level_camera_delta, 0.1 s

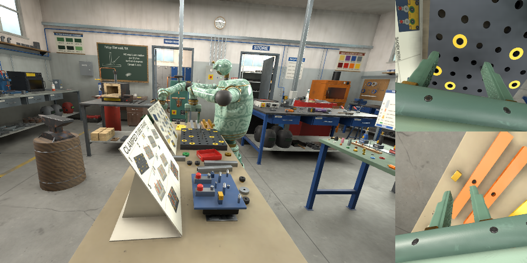R -323 328 1614, -13 99 11, 65 0 76, 28. L -23 277 1241, 0 100 -1, 100 0 6, 69. Base. Camera 1264, 1 27 96, 100 -5 0

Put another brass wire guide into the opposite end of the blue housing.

R480515516501453502500 L500500500 B500500500
